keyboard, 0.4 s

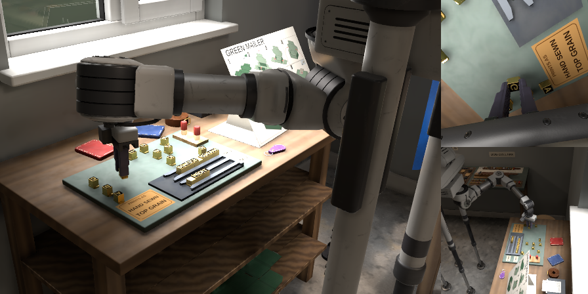R -216 551 1007, -1 100 1, 51 1 -86, 17. Base. Camera 618, 1 44 90, 100 -3 0

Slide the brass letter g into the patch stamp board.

> d97 f1 s16 q13 x17
